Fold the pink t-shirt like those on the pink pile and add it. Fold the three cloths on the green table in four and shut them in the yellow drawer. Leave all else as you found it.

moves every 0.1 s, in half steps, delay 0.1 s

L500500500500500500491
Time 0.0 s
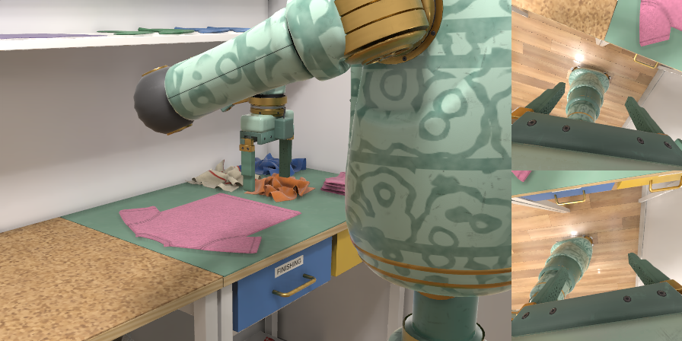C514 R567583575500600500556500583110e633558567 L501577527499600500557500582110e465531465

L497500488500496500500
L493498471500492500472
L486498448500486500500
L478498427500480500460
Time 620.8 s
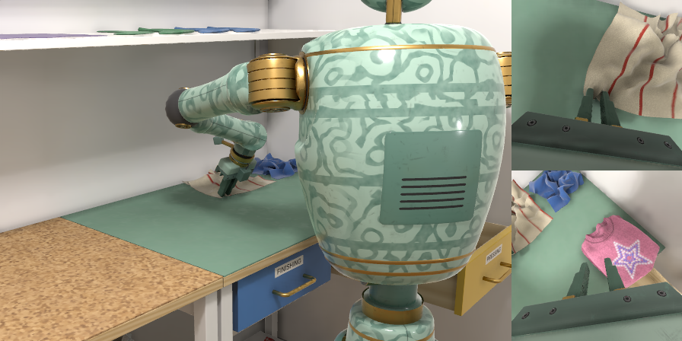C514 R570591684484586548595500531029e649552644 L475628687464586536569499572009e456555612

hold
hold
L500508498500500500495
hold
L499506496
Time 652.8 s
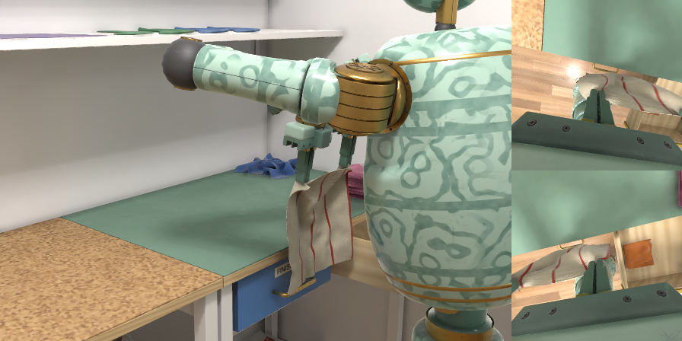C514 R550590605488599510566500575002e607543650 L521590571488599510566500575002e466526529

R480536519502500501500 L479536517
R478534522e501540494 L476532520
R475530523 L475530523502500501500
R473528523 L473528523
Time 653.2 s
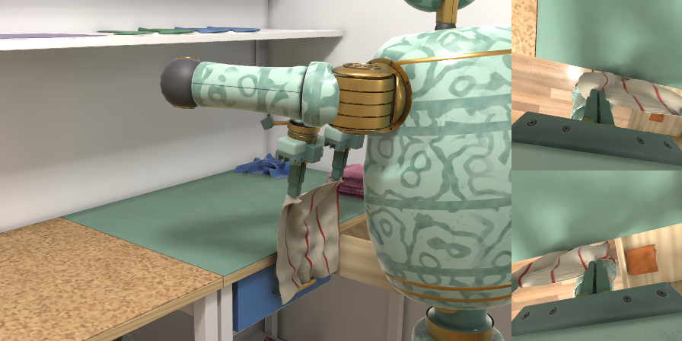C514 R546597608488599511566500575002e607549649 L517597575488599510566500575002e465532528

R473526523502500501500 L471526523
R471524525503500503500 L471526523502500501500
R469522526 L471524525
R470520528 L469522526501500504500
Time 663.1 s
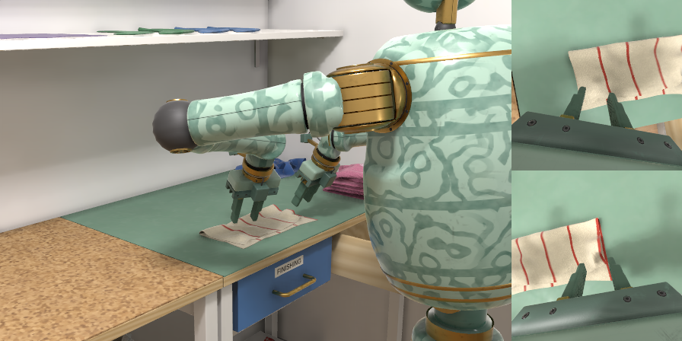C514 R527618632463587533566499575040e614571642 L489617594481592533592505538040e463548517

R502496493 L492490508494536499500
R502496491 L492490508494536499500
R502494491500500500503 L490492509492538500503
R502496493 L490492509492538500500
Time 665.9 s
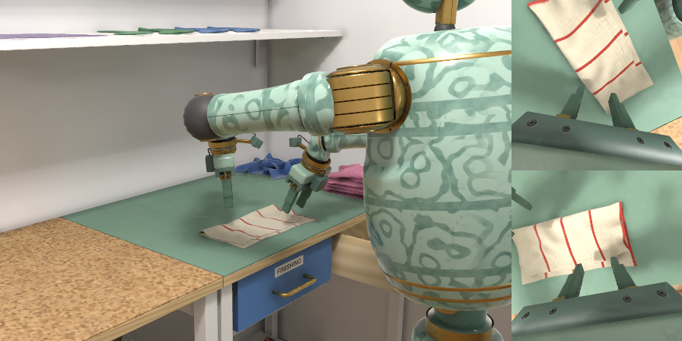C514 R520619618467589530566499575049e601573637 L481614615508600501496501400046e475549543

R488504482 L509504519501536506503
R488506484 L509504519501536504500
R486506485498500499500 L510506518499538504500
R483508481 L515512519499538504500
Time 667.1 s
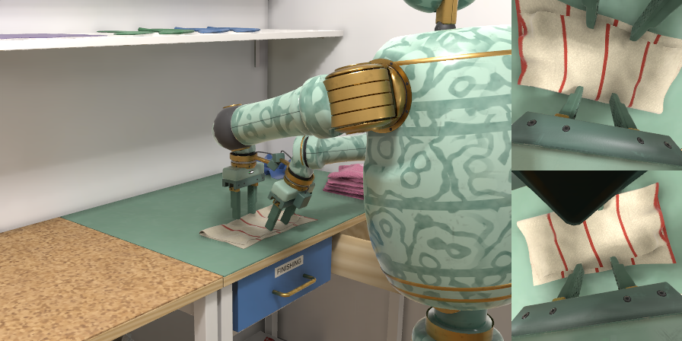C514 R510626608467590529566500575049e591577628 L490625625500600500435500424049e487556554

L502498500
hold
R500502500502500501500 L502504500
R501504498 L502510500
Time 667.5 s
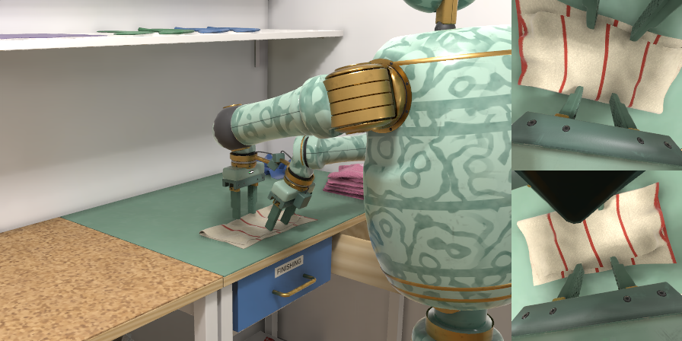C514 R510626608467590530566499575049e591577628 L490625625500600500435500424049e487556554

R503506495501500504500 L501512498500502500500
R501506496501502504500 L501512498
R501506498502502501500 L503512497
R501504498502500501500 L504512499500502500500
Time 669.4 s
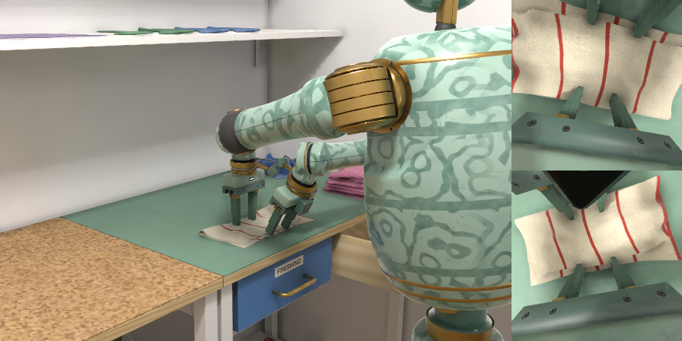C514 R511629608465588531567500575049e592579627 L490629626500600500434500425049e490558555

L495500503
hold
hold
hold
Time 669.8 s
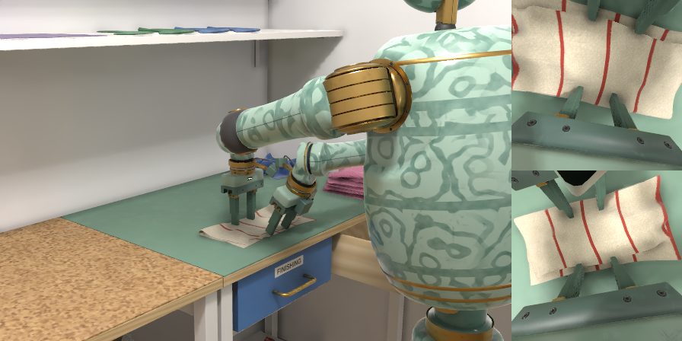C514 R511629608464588531567500575049e592579627 L489629626500600500434500425049e490558556

R500498500
R500496498500502498500
R500494500
R498496500
R498502500
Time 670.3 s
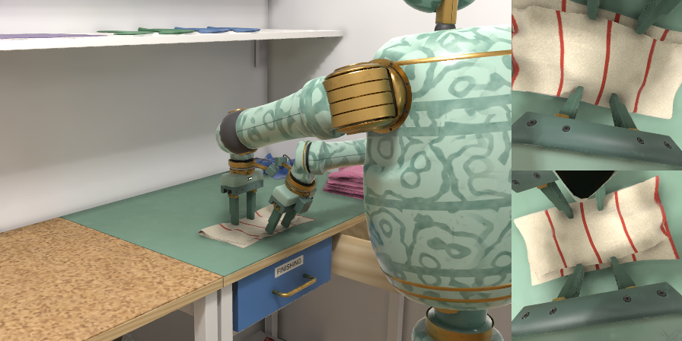C514 R510628608466588532567500574049e591579627 L489629626500600500434500425049e490558556

R500504500
R500504500
hold
hold
hold
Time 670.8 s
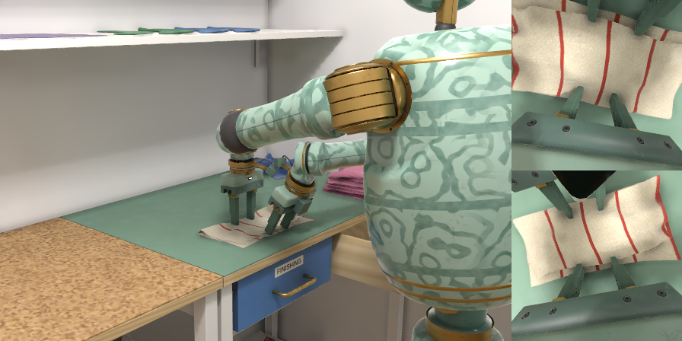C514 R510629608465588532567500574049e591579627 L489629626500600500434500425049e490558556

R500502500 L500502500
R500504500 L500504500
L500506500
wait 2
R500506500500500500495 L500506500500500500495
hold
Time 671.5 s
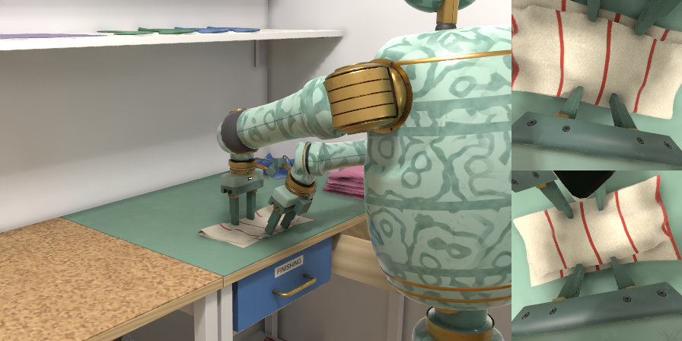C514 R510629608465588532567500574049e591579627 L489629626500600500434500425049e490558556

hold
R500506502500500498497 L500506500500500500497
hold
hold
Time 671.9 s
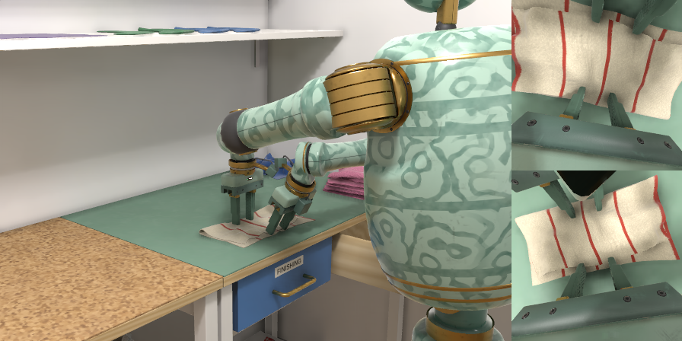C514 R510629608465588531567500574042e591579627 L489629626500600500434500425041e490558556

R500504500500500500497 L500506500500500500496
hold
R500506502500500498497
hold
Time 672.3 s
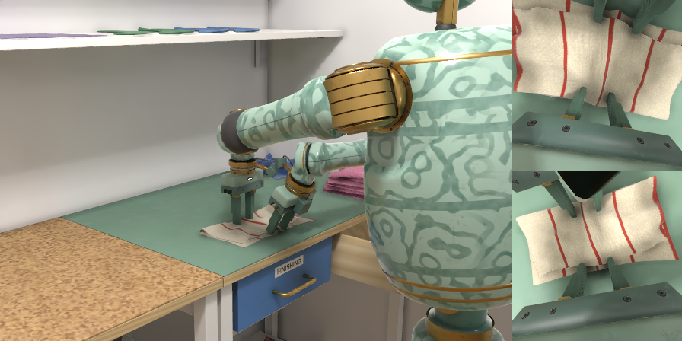C514 R510629608465588532567500574036e591579627 L489629626500600500434500425038e490558556

R500506502500500500497 L500506500500500500494
hold
R500506502500500498497
hold
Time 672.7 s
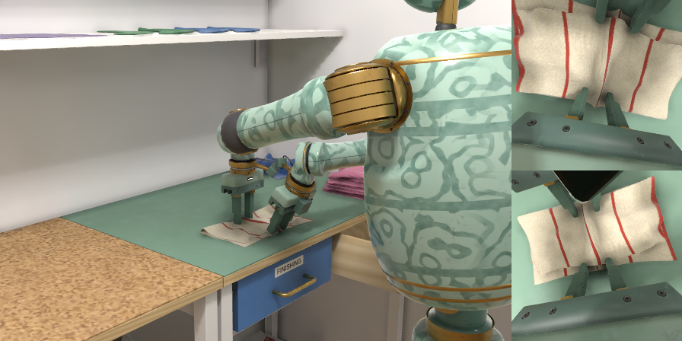C514 R510629608465588531567500574030e591579627 L489629626500600500434500425032e490558556

R500506500500500500497 L500506498500500500495
hold
R500506500500500500497 L500508500500500500497
hold
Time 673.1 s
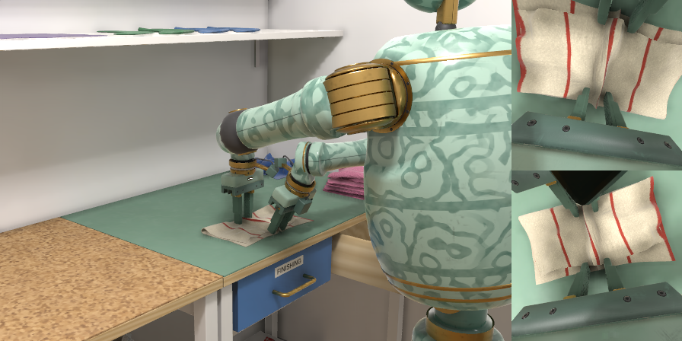C514 R510629608465588531567500574024e592579627 L489629626500600500434500425024e490558556

R500506500500500498497 L500506498498500499496
hold
R500506502500500498497 L500506500500500500500
hold
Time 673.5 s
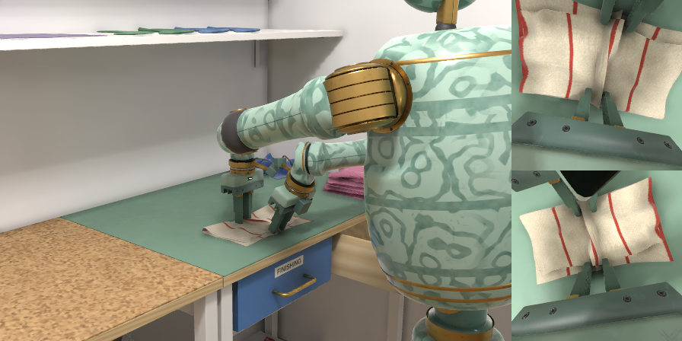C514 R510629608465588532567500574022e591579627 L489629626500600500434500425020e491558556

R500506502500500500496 L500508498500500500494
hold
hold
L500506498
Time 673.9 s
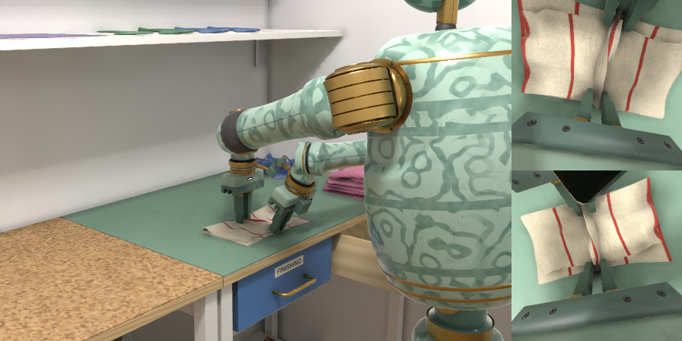C514 R510629608465588531567500574015e591579627 L489629627500600500434500425015e490558556

R500506502500500498495 L500506498498498500494
L500508498
R500506502502500500497 L500508498500500500500
hold
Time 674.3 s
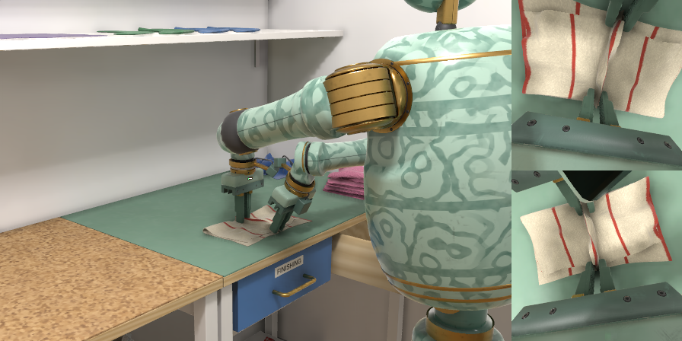C514 R510629608465588532567500574007e591579627 L489629627500600500434500425011e490558556

L500508498500500500494
L500508498498500500494
hold
L500510498
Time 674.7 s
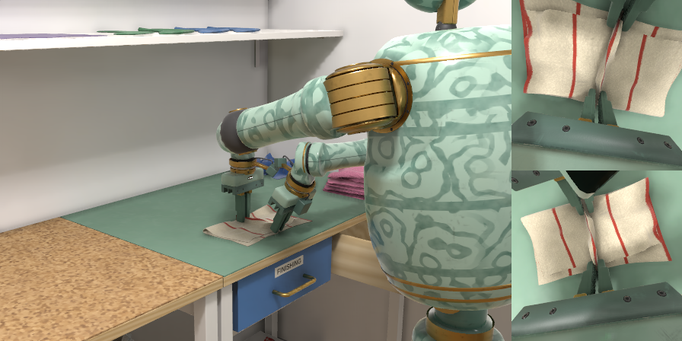C514 R510629608465588532567500574007e591579627 L489629627500600500434500425007e490558556

L499508496
hold
hold
L500508498
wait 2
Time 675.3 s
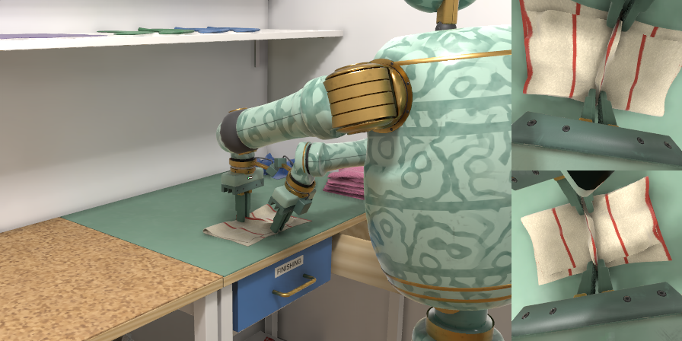C514 R510629608465588532567500574007e591579627 L489629627500600500434500425007e490558556

hold
R500508500
hold
hold
R500506500
hold
L500506498
hold
L500508498
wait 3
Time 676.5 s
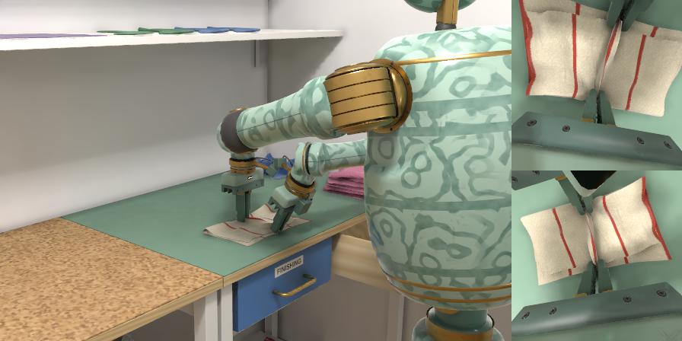C514 R510629608465588532567500574006e591579627 L489629627500600500434500425004e490558556

hold
hold
hold
L500508498
hold
hold
hold
hold
L500506498
hold
L500508498
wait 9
L500506498
hold
L500508498
hold
hold
hold
hold
hold
hold
hold
hold
L500506498
hold
hold
hold
R502504500
L500504498
R500504500498500499495
R502502500
L501502498
hold
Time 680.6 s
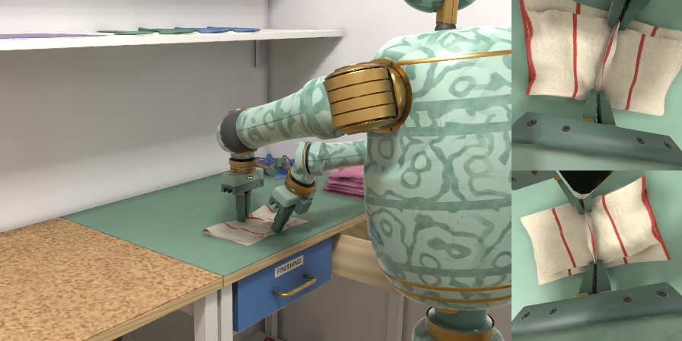C514 R510629608465588531567500574003e592579627 L489629626500600500434500425004e490558556

hold
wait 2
R500496500 L500496498
R500488500 L500488498
R498476500 L501476498
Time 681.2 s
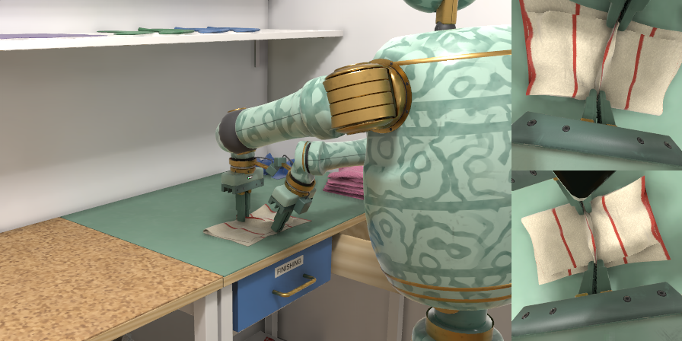C514 R510628608465589531567500574003e591579627 L489627626500600500434500425004e489558555

R498468500500498498500 L502468500
R500466500 L502468500501500498500
R500466500 L500468498
R500466500500498498500 L500466498
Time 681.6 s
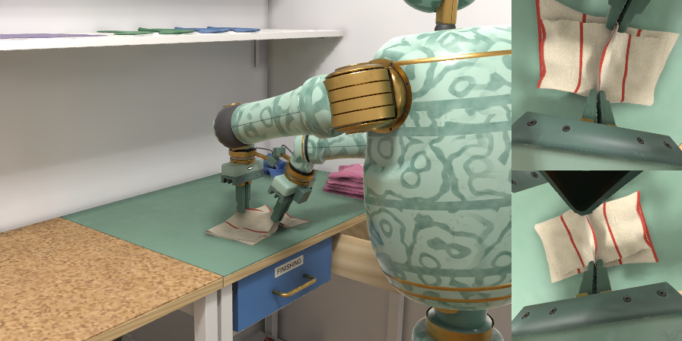C514 R510621608466589531566500575003e590576628 L489621626500600500434501425004e487555554

R500466500 L502466500
R500466500 L502466500498498500500
R500468500498498499500 L500466498
R500466500 L500468498500498500500
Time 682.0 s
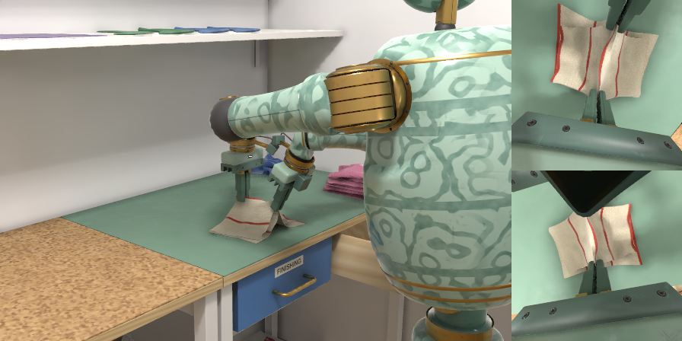C514 R510613608466590529565500576003e589573630 L489613626500600500435500424004e485551554

R502466501500498498500 L500466498
R502468500500498498500 L502466500500498500500
R502466500 L500466500
R502466500498498499500 L500466500500498500500
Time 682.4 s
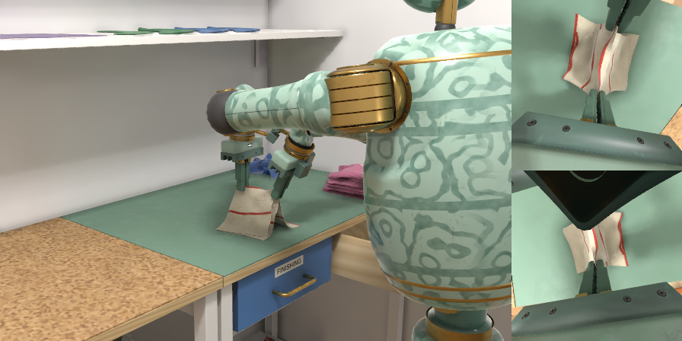C514 R510606608467590528564500577003e588569632 L489606626500600500436500423004e484547554

R500468502 L500468498500496498500
R503468503499494496500 L500466500500494498500
R505466503499490496500 L500466498500490500500
R505468505498488499500 L503468497500488500500
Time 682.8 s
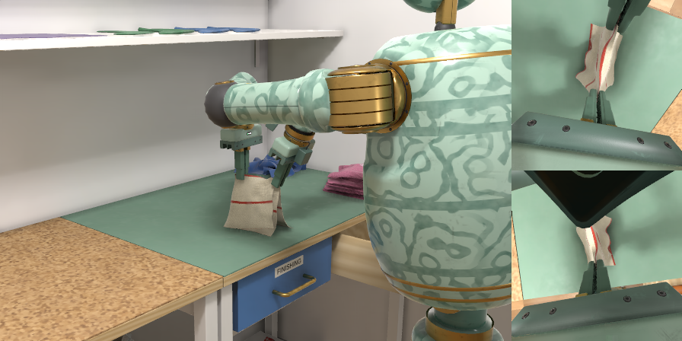C514 R511599609468591525561499580003e587564634 L489599626501600500439501420004e483543553

R508470506500486498500 L501470498500486500500
R511470510500486498500 L501472498498486500500
R511472510498488499500 L501472498498486500500
R510478508498490499500 L503476497500490500500e498478499
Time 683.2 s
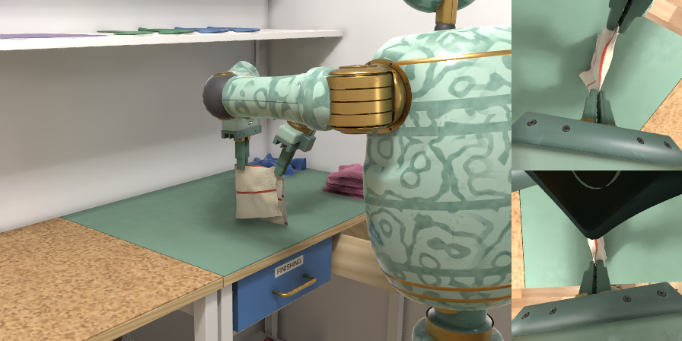C514 R513593611466592521552500585003e590561637 L489593625501600500448500415004e482539553

R508484506500492498500 L501484498500492500500
R503492503 L501492498
L502498500
R500498500500498500500
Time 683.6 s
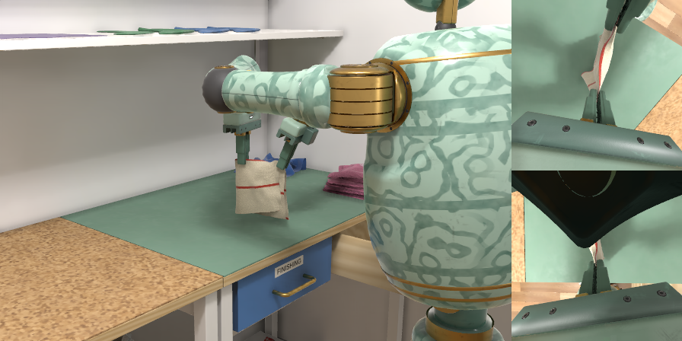C514 R513591612466592520549500587003e591560638 L490591625501600500451500413004e482537553

R501498498
hold
hold
hold
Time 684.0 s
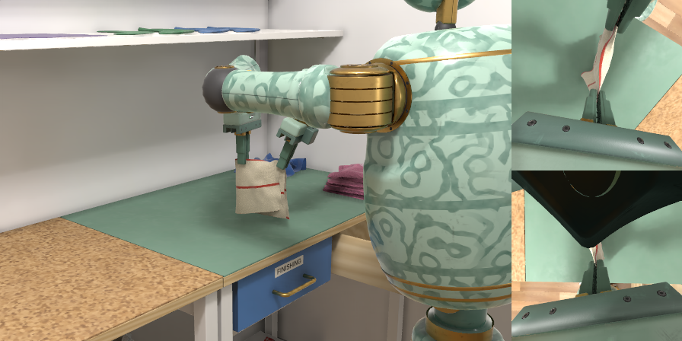C514 R513590612466592519549500587003e591560638 L490591625501600500451500413004e482537553

hold
hold
hold
hold
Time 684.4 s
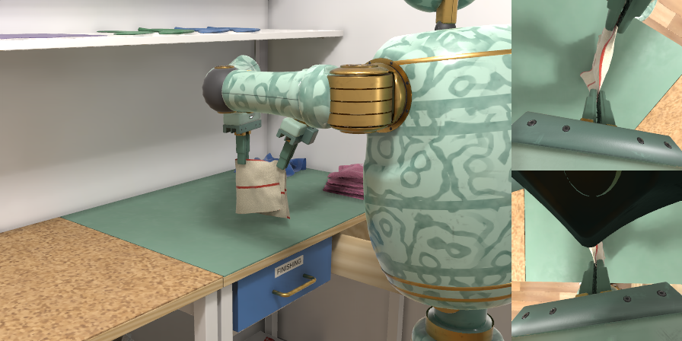C514 R513590612466592519549500587003e591560638 L490591625501600500451500413004e482537553

hold
hold
R505498503500494500500 L501496498500494500500
R508498508500486498500 L503496495500486500500
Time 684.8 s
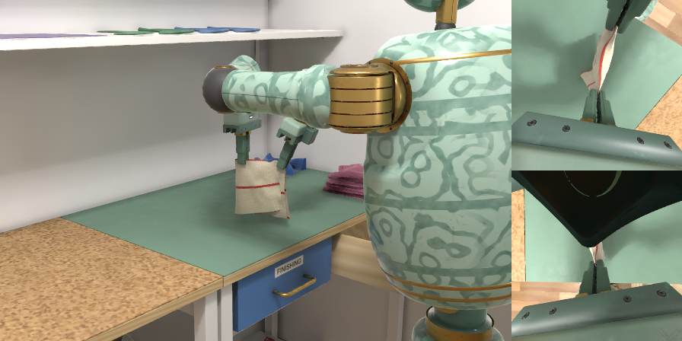C514 R514590612466592519547500588003e591560638 L490590625501600500452500412004e482537553

R513496513500478498500 L504494493502478501500
R516494517500474498500 L506494492500474502500
R518494516500472498500 L508494490500472500500
R519494518499472496500 L510494489500470500500
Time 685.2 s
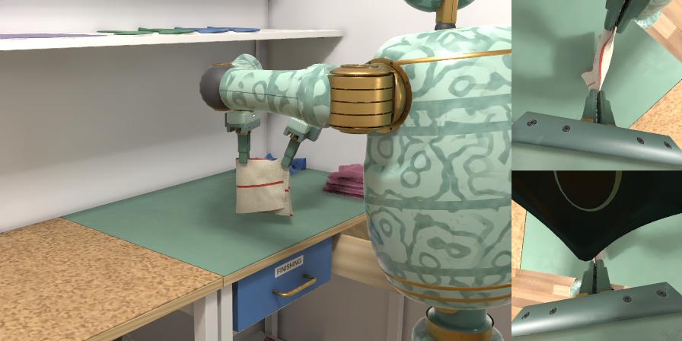C514 R517589615464593512530499595003e597561641 L491589624500600500469500405004e480535552

R518496516499470496500 L510494489500470500500
R516498515500470498500 L512496491500472500500
R516498515500472498500 L512498491500470500500
R516500515500472498500 L514498489500470500500
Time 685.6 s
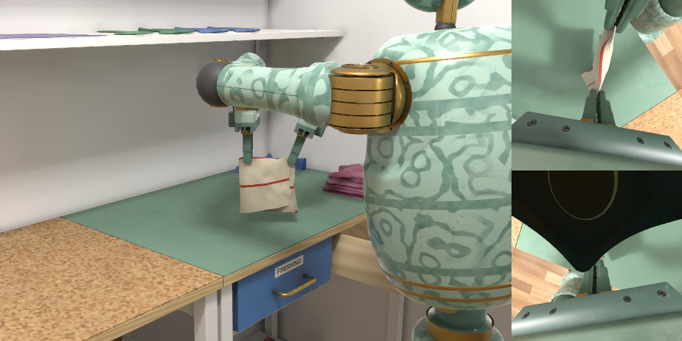C514 R520589619465593503509500600003e603562643 L493589622500600501492501400004e479533550

R516500515500470498500 L516500488500472500500
R516498515500470498500 L518498488500472498500
R516498515500472498500e517510502 L520498487500470498500
R516500515502470500500 L520498487498470500500
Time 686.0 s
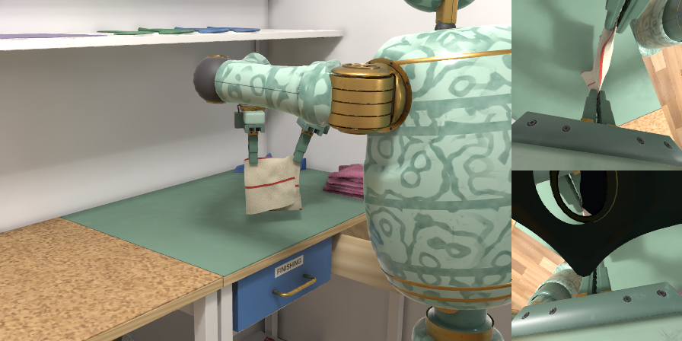C514 R524589622466594495487500599003e607564644 L497589619500600501514501401004e478531549

R516500515502470500500 L521500487498472500500
R513498513500472498500 L521498487500472500500
R513500511500472498500 L523498486500470500500
R513500513501470498500 L523500486500470500500
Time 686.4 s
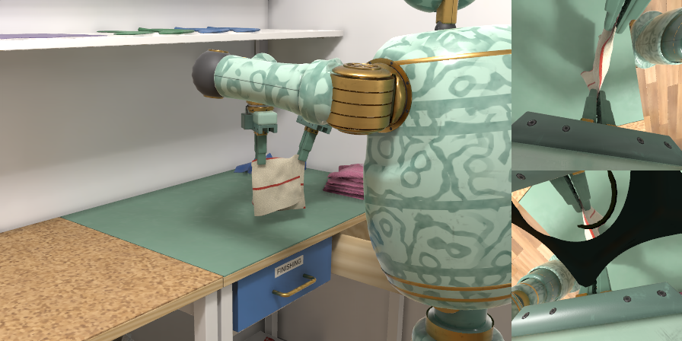C514 R527589626468594488465500594003e610565644 L501589616500600500536501407004e478528548

R513500513501470498500 L523500486500472500500
R511498512500470498500 L523498486500472500500e502478500
R511498510500470500500 L523498486500472498500
R511500510502472500500 L525498486500470498500
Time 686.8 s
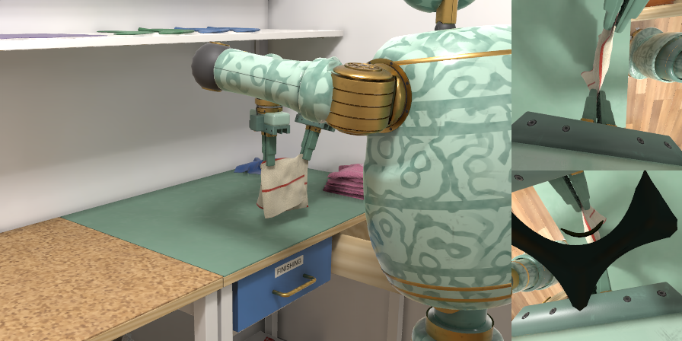C514 R529589628473594482444500583003e611564645 L507589614500600501555501417004e478524548

R511500510501472498500 L523498486500470500500
R509498510501470498500 L524498488500472500500
R506498509500470500500e493504498 L524500488498472500500
R506500509500472500500 L526500490498470500500
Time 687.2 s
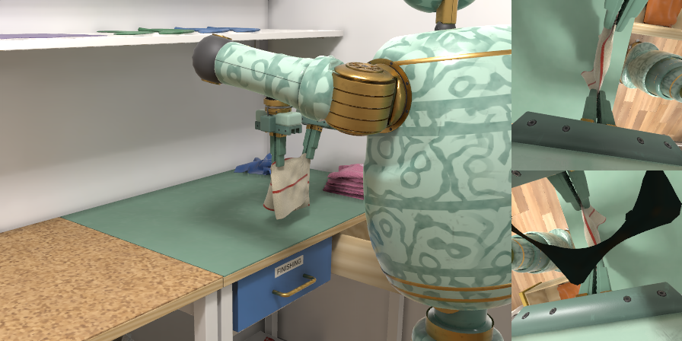C514 R531589631478595476427500569003e610564645 L512589611500600500573500431004e478521548

R508500508502472500500 L527498492500470500500
R508498506502470500500 L529498491500472500500
R506498507502470500500 L529498491500472500500
R506500507502472500500 L529500493500472500500
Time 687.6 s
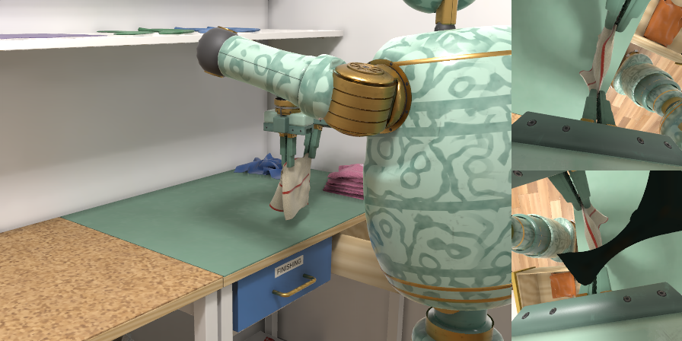C514 R532589632484595473414500551003e608563645 L518589609499600501586501449004e481518549

R506500507502472500500 L530498495500472500500
R506500507502470500500 L532498495500470500500
R505498505500470500500 L531500493500470498500
R505498503500472500500 L532498495500472498500
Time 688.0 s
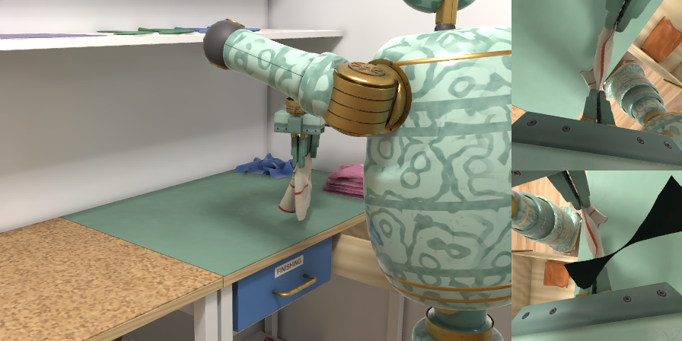C514 R533589634490595470405500531003e606562645 L525589608500600501595500470004e484514552

R503498503502478500500 L526498496498478500500
R502498501502484500500 L519500495498484500500
R502500501500490500500 L510498498500492500500
L501498498
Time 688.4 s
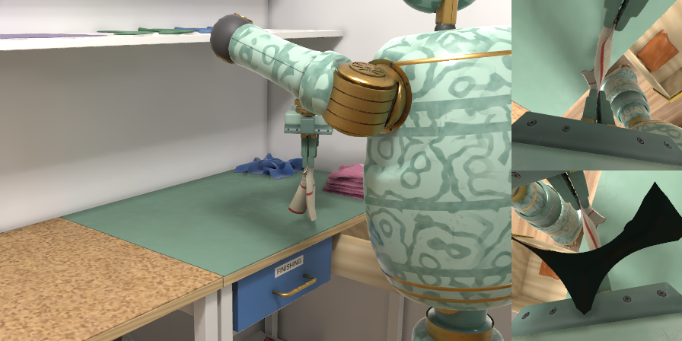C514 R534589634494595469402500518003e605561645 L529589608500600500598500482004e486512553

hold
R502498500502500500500
hold
hold
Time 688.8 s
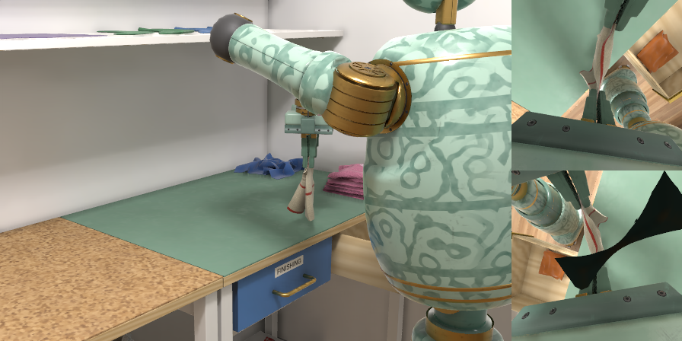C514 R534589634494595470402500518003e605561645 L529589608500600500598500482004e486512553

B500500498
B500500490
B500500477
B500500463
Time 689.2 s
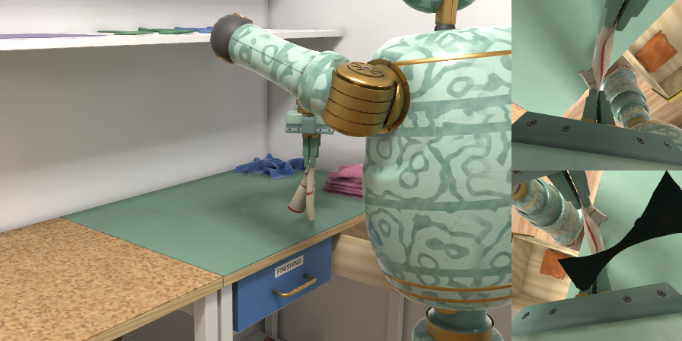C514 R537589636494595470402500521003e609561644 L531589610500600501598500479004e487512557

B501501450
B501501440
B501501433
B501500428
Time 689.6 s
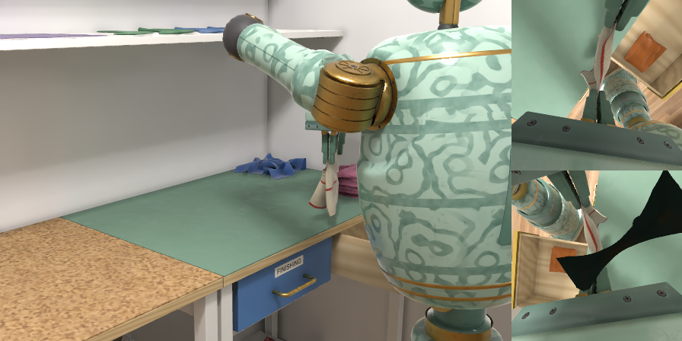C514 R557589645488595471407500538003e629561640 L547589620500600500593500462004e494512575

B501500426
B500501430
B500501434
B501501443
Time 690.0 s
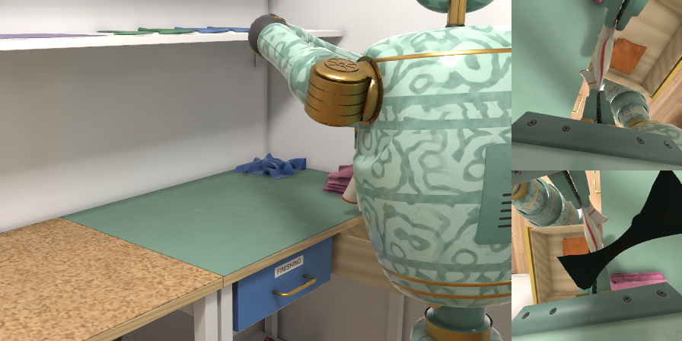C514 R584589650482595475418500557003e653561630 L569589628500600500582500443004e508512595

B501500454
R498500500 B500500466
B500500481
hold
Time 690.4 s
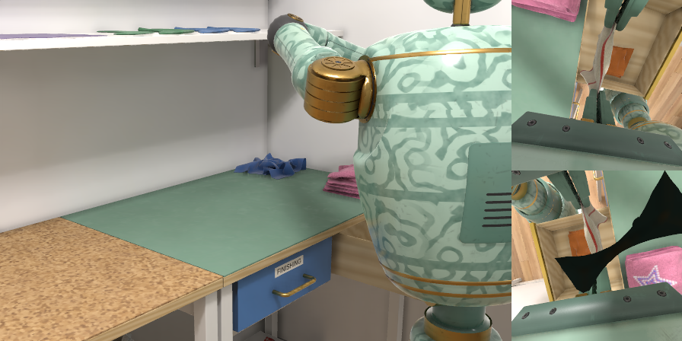C514 R598589651480595477424500565003e664561624 L580589630500600500576500435004e516512605

hold
hold
hold
hold
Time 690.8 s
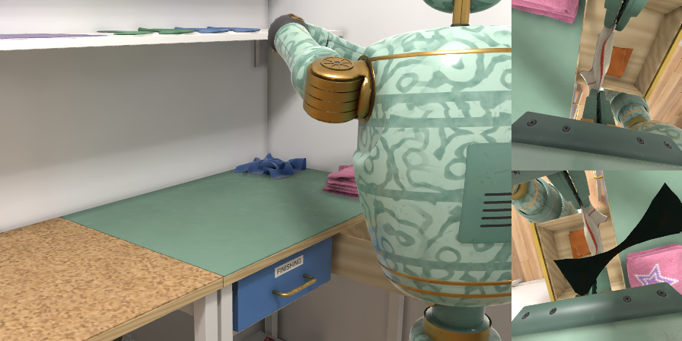C514 R598589651480595477424500565003e664561624 L580589630500600500576500435004e516512605

hold
hold
hold
hold
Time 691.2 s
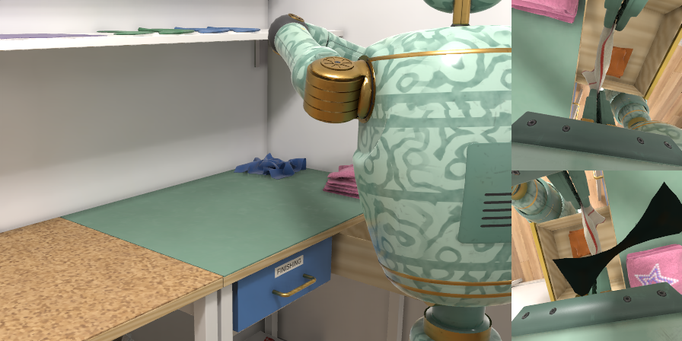C514 R598589651480595477424500565003e664561624 L580589630500600500576500435004e516512605

hold
hold
hold
hold
